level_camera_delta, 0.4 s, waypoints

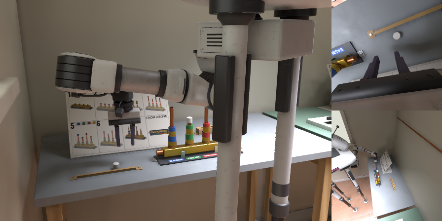R -152 389 1099, 0 100 0, -98 0 -20, 40. Base. Camera 1292, 0 24 97, 100 2 0

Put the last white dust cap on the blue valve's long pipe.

R469526460500482500500 B500500500
